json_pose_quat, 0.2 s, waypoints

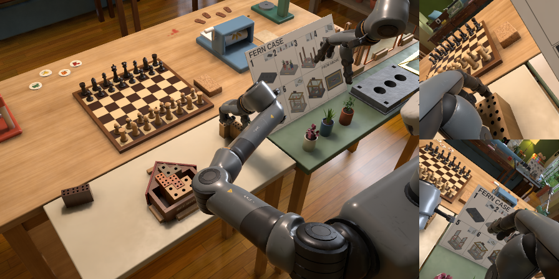R 462 -198 1138, 1 0 -100, 100 -8 1, 96, tips 17 -13 122, 29 106 123, 6 107 125, -18 107 121. L 669 -20 858, 0 0 -100, -97 -23 0, 52, tips 17 0 124, 28 -94 125, 6 -44 74, -13 -40 67. Base. Camera -105 571 1761, 60 -38 -71, -55 -84 -1
{"right": {"position": [0.462, -0.198, 1.138], "rotation": [0.002, 0.736, 0.677, 0.003], "gripper": 0.096, "thumb": [0.017, -0.013, 0.122], "index": [0.029, 0.106, 0.123], "middle": [0.006, 0.107, 0.125], "ring": [-0.018, 0.107, 0.121]}, "left": {"position": [0.669, -0.020, 0.858], "rotation": [0.001, 0.784, -0.621, 0.001], "gripper": 0.052, "thumb": [0.017, 0.000, 0.124], "index": [0.028, -0.094, 0.125], "middle": [0.006, -0.044, 0.074], "ring": [-0.013, -0.040, 0.067]}, "base": [0.000, 0.000, 0.000]}

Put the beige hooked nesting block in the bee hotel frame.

{"right": {"index": [0.029, 0.106, 0.124]}, "left": {"position": [0.669, -0.021, 0.858], "gripper": 0.037, "thumb": [0.017, 0.001, 0.124], "index": [0.028, -0.094, 0.126], "middle": [0.006, -0.045, 0.074]}}
